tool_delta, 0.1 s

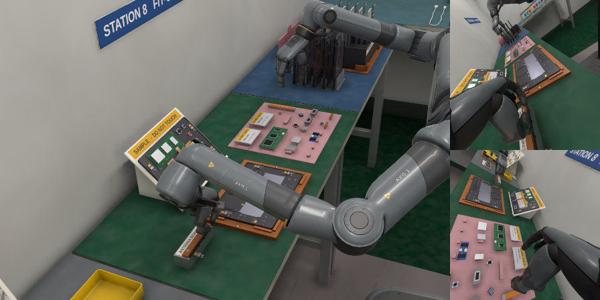R 175 723 1559, 0 100 0, -88 0 -47, 39, tips 17 8 124, 27 84 125, 6 44 75, -13 40 67. L -80 808 956, 0 100 2, -28 2 -96, 4, tips 17 -32 108, 25 -61 108, 6 -43 75, -13 -40 67. Base. Camera 869, -3 53 85, 100 5 0

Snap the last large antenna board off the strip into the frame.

R500500500t500500500i500501500m500500500r500500500 L497543497500500502499t500500500i500500500m500500500r500500500 B500500500
